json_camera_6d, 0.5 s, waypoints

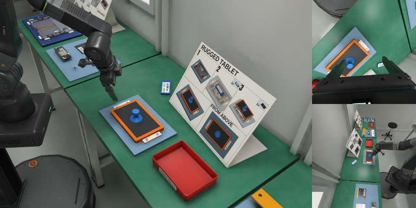R -157 -73 1201, 18 52 83, 2 -85 53, 110. Base. Camera 887, -1 -76 -65
{"arm": {"position": [-0.157, -0.073, 1.201], "rotation": [-0.984, 0.078, 0.161, 0.019, -0.850, 0.526], "gripper": 0.110}, "base": [0.000, 0.000, 0.000]}

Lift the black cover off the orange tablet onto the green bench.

{"arm": {"position": [-0.101, 0.005, 1.181], "rotation": [-0.891, 0.434, 0.137, -0.198, -0.641, 0.742], "gripper": 0.110}, "base": [0.000, 0.000, 0.000]}
